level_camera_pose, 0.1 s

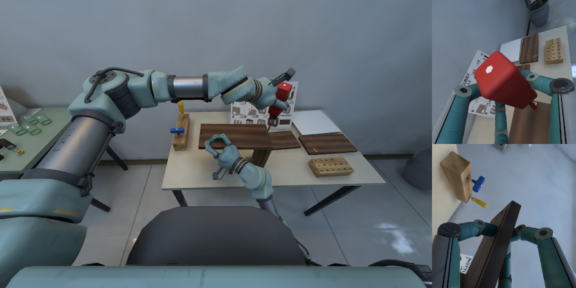R -30 443 399, -71 -1 70, 0 -100 -1, 10, tips 0 -19 132, 3 7 132, -8 8 131. L 214 277 456, 73 45 52, 55 7 -83, 31, tips 0 38 146, 5 -14 139, -10 -14 141. Base. Head 0 49. Camera 688, 0 75 66, 100 0 0
R492611350429499570500400499010t500500500i500500500m500500500 L554569364573545552555507417031t500500500i500500500m500500500 B500500500 E500500

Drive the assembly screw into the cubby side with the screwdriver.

R492611350429500570500400500013t499525474i485475480m523484473 L554572363574547549552507415016t501453474i497531489m505531488
